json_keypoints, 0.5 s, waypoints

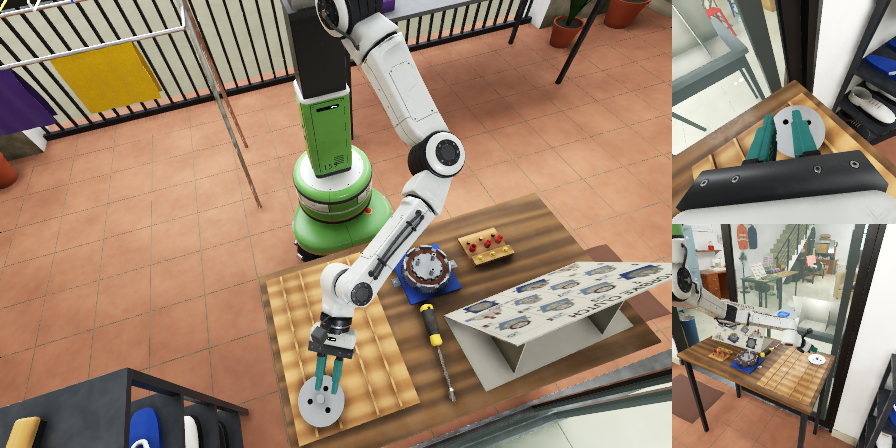R 937 -263 93, 73 -40 -56, -48 -88 1, 24. Base. Camera 1072 -222 884, -55 10 -83, 28 96 -7
{"arm": {"points": [849.3, -215.0, 160.2, 947.3, -243.2, 93.3, 926.2, -282.2, 93.5]}, "base": [0.0, 0.0, 0.000]}

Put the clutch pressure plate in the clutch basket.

{"arm": {"points": [872.7, -228.1, 138.2, 965.5, -270.4, 71.3, 938.9, -305.9, 71.5]}, "base": [0.0, -0.1, 0.000]}
